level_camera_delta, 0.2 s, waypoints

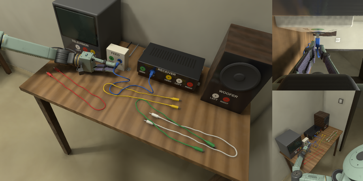R -78 607 683, 98 1 -19, 1 -100 0, 12. Base. Camera 1447, 5 75 66, 100 -6 0

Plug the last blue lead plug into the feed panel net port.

R503500504500500500488 B500500500
